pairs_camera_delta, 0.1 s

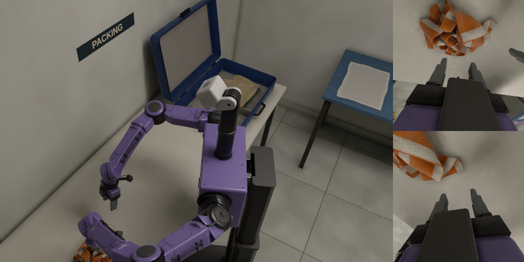R -395 326 1636, -17 76 62, -62 -57 54, 57. L -384 449 1451, -5 55 83, 28 -79 54, 54. Base. Camera 1535, 5 -71 -70

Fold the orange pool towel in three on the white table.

R: position x=-9 y=+11 z=+6 rotation rx=-0.1 ry=-3.8 rz=-3.3 | L: position x=-4 y=+10 z=-6 rotation rx=+7.0 ry=+1.2 rz=-3.6 | base forward=+0 left=+0 turn_left=+0.0
